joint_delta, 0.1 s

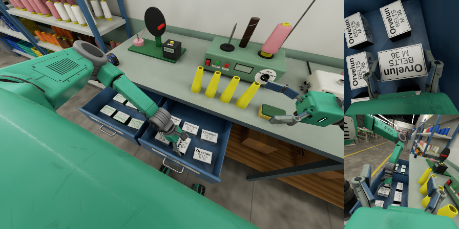R joints 123 43 31 116 45 -51 39, 417 -113 1061, -11 99 -7, 99 11 -1, 116. L joints 76 35 55 117 48 25 11, 318 71 705, -1 -57 -82, -100 0 0, 93. Torso joints 312. Base. Camera 107 31 1303, 50 25 -83, 45 -90 0

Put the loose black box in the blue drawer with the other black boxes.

L469492501469475489502495 B500500500
